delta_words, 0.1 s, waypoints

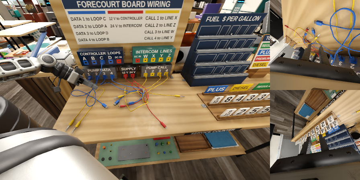R 493 231 89, 34 77 55, -85 0 53, 27. L -216 341 395, 69 71 14, -52 36 78, 27. Base. Head 32 43. Camera 472, 0 68 73, 100 0 0

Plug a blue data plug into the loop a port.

R right 1 L down 4 tipaway 1 cw 4 tipleft 1 B500500500 E499500
